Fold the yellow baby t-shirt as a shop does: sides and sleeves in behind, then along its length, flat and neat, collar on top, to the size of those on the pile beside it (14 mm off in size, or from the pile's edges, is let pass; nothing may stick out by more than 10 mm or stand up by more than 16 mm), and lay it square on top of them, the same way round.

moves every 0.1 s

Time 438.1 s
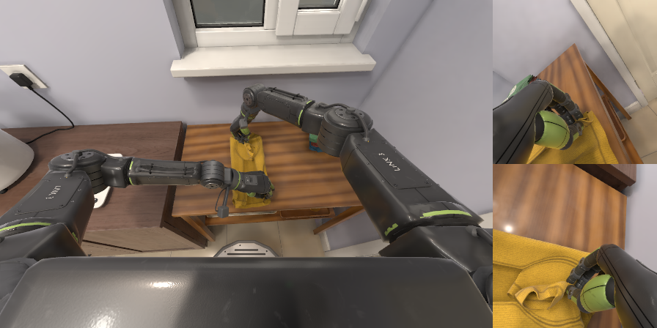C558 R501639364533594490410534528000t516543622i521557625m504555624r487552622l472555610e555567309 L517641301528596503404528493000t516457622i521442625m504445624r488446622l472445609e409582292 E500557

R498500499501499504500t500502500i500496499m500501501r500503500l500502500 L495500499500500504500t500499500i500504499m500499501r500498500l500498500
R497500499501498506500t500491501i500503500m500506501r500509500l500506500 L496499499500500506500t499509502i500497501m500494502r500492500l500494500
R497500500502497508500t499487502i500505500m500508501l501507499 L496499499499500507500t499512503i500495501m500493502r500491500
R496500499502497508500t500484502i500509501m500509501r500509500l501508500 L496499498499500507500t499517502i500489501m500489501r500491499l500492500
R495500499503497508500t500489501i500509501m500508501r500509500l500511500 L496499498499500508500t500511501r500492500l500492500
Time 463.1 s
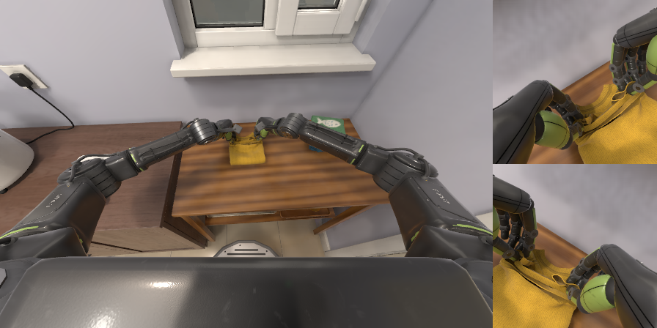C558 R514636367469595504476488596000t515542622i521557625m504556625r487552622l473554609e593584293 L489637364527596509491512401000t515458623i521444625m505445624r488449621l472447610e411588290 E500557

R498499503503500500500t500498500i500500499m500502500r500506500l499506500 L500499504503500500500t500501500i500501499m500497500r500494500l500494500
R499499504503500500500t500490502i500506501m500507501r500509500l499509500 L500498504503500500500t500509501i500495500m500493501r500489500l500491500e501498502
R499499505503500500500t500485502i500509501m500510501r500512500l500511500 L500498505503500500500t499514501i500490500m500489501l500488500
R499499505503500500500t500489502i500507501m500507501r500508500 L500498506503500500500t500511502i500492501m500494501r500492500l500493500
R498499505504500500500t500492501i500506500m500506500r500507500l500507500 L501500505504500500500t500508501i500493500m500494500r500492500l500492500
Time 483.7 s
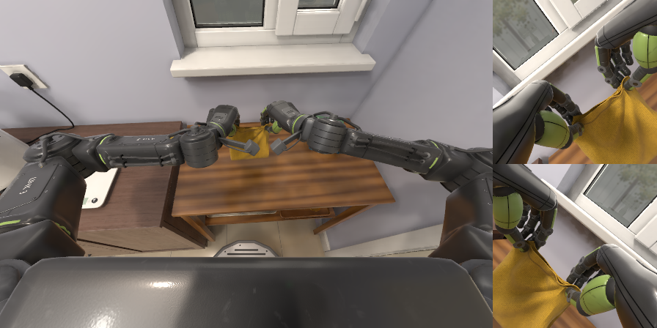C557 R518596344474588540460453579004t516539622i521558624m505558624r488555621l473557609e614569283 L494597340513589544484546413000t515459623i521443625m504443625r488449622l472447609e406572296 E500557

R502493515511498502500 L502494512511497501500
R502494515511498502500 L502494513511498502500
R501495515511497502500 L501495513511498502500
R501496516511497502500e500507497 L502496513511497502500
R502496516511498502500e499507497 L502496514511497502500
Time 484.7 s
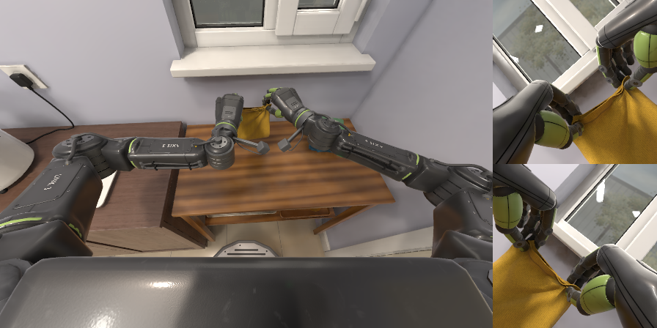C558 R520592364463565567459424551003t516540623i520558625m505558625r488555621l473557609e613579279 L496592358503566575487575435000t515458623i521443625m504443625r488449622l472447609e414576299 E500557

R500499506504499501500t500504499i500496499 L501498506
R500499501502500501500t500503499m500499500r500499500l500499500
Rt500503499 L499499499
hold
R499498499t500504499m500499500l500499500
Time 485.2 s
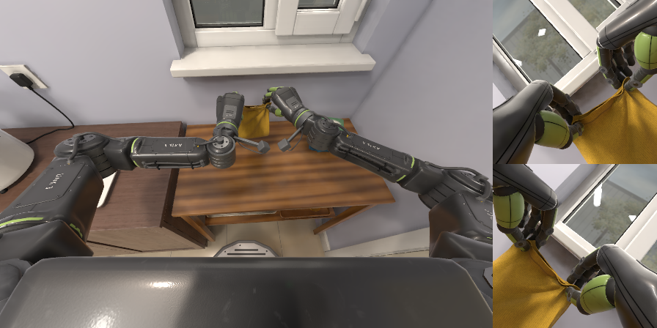C558 R520591365462562568460422549003t516540623i521558625m505557625r488554621l473556609e612581279 L496592359502564577486576437000t515458623i521443625m504443625r488449622l472447609e414576299 E500557

hold
R499498499i500495499 L498499499
R499498499r500499500
Rm500498500
Rl500499500
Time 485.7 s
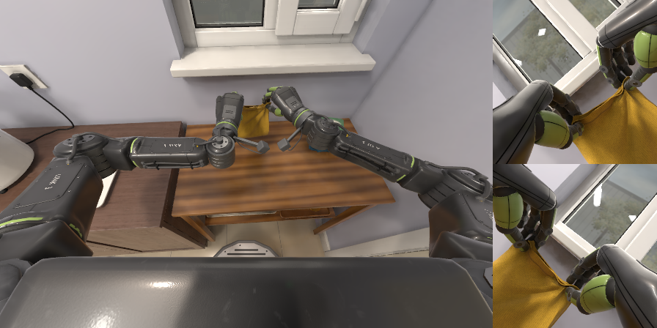C558 R520591365462562568460422549002t516540623i521558625m505556625r488553621l473555609e612581279 L496592359502564577486576437000t515458623i521443625m504443625r488449622l472447609e414576299 E500557

Rt500505498r500499500
Ri500495498
hold
Ri500495499
B500500495
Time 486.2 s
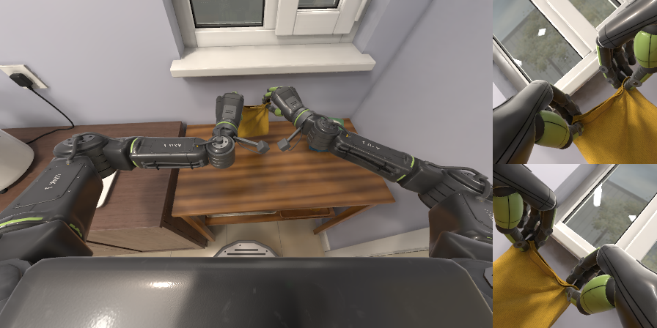C558 R520591365462562569460422549002t516540623i521557625m505556625r488552621l473554609e612581279 L496592359502564577486576437000t515458623i521443625m504443625r488449622l472447609e414576299 E500557

B500500483
B500500468
B500500453
B500500442
B500500435
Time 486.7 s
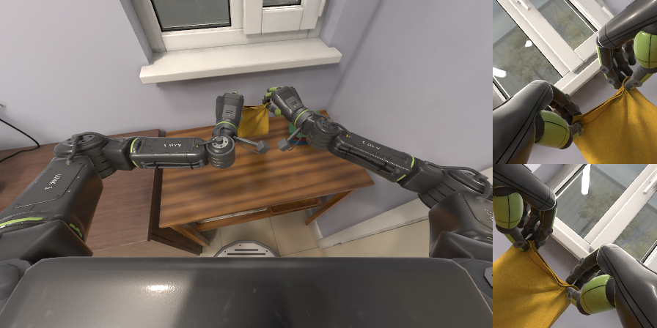C558 R520591365463562569460422549002t515540623i521557625m505556625r488552621l473554609e610581281 L496592359502564577486576437000t515458623i521443625m504443625r488449622l472447609e412576297 E500557

B500500432
B500500433
B500500439
R499499499500500499500 B500500448
B500500461
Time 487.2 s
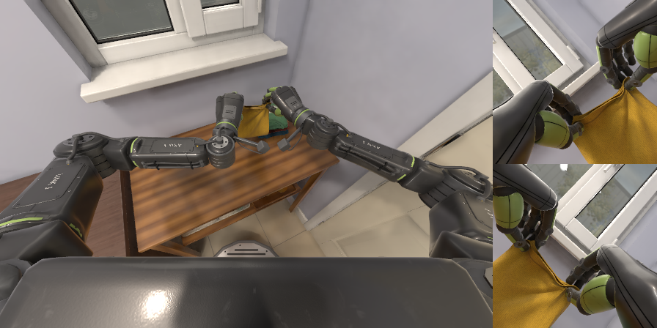C558 R520591365463563568460423549002t515540623i521557625m505556625r488552621l473554609e611581281 L496592359502564577486576437000t515458623i521443625m504443625r488449622l472447609e413576298 E500557

B500500476
hold
hold
B500500500
hold
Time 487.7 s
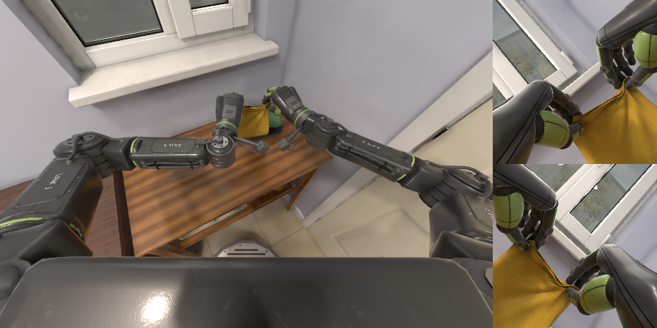C558 R520591365463563568460423549002t515540623i521557625m505556625r488552621l473554609e612581279 L496592359502564577486576437000t515458623i521443625m504443625r488449622l472447609e414576299 E500557

hold
R499498504501500500500 L499499504
R499498509 L499498510501500500500
R499498513502500500500 L498498513502500500500
R499497515 L499498514502500501500
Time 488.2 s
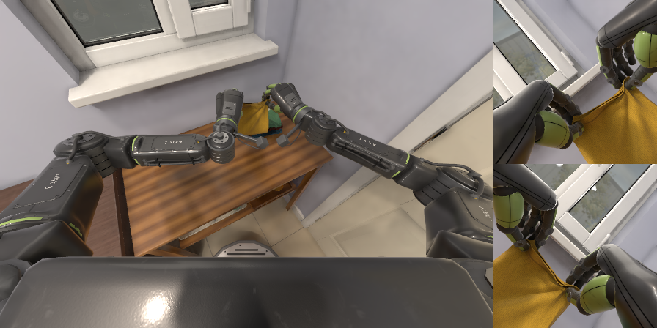C558 R520591369463562569460422548002t515540623i521557625m505556625r488552621l473554609e610582281 L496592363502563577486577438000t515458623i521443625m504443625r488449622l472447609e414576299 E500557

R499497515502500501500 L499498516502500501500
R500497516502500501500 L500498517503500500500
R501498517502500500500 L501498518503500500500e505496504
R502497518503500500500 L502498518e506495505
R503498519503500501500 L502498519502500500500e507497504
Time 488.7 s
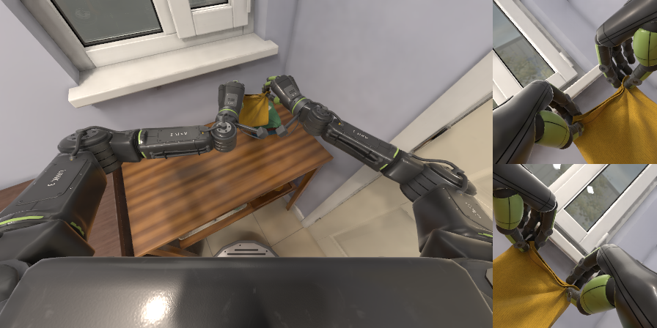C558 R521590380462558572460420544002t515540623i521557625m505556625r488552621l473554609e606583284 L496592374501560580485579441000t515458623i521443625m504443625r488449622l472447609e417574301 E500557

R503499519503500501500 L503499519503500501500e508499504
R504498519503501501500 L504499519504500501500e509499504
R504499518503501501500 L505499518503500500500
R505499518503500500500 L506498518503500500500
R507500518503500500500 L506499518503500501500
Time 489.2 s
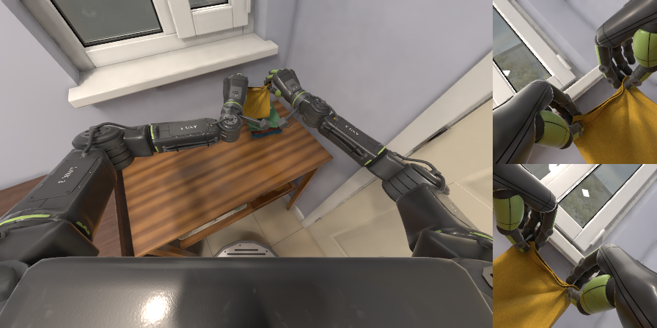C558 R523590391462554575462417540002t515540623i521557625m505556625r488552621l473554609e599588286 L499592386501555583484582445000t515458623i521443625m504443625r488449622l472447609e423574303 E500557

R508499518503500501500 L507500518504501501500
R508500517503500501500 L508499518504501501500
R508499517504500501500 L509499517503500500500t501494498i500506498m500502499
R509500516 L509499516503500500500t501495498e518498505
R509500514502500500500t501507498i499495498m500498499 L508500514503500501500
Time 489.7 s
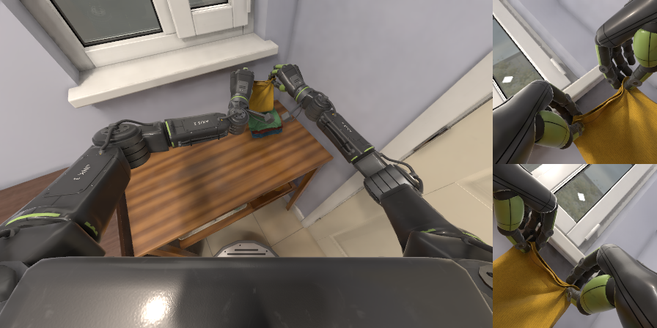C558 R528590401461549578463414535002t515540623i521557625m505556625r488552621l473554609e590592288 L504592396500550586483585451000t516458623i522443625m504444625r488449622l472447609e432574305 E500557

R509499514503500500500t501506499 L508499513503500501500
R507500512503500501500 L509500511502500500500
R506501510r500499500l500499500 L507500510502500500500
R504499505501501500500t501506498 L504499506
Ri500494498
